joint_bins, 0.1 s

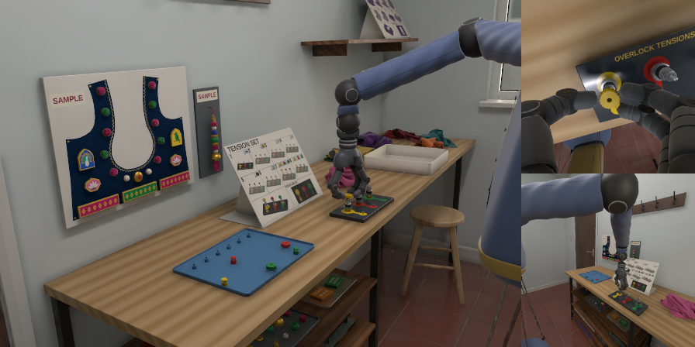R joints 103 56 -122 101 -68 3 -117, 727 -460 69, -1 0 -100, -34 -94 1, 27, tips 0 -25 159, 15 24 160, -15 24 160. Torso joints 730. Camera 3 915 581, 61 -75 -26, -78 -62 -4

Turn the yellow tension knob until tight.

129 127 124 128 131 128 92 45 128 128 128 128 128 128 128 128 128 131
